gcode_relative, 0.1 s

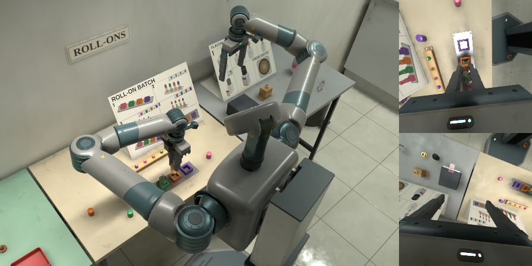R 454 -485 1117, 0 -1 -100, 0 100 -1, 128. L 405 -64 892, 0 0 -100, -99 17 0, 25. Base. Camera -239 694 2137, 40 -56 -72, -78 -63 6

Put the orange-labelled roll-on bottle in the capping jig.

T1 G91 G1 X0.2 Y0.4 Z0.1
T2 G91 G1 X-0.2 Y0.3 Z-0.9 A0.0 B0.0 C0.0 S14.3
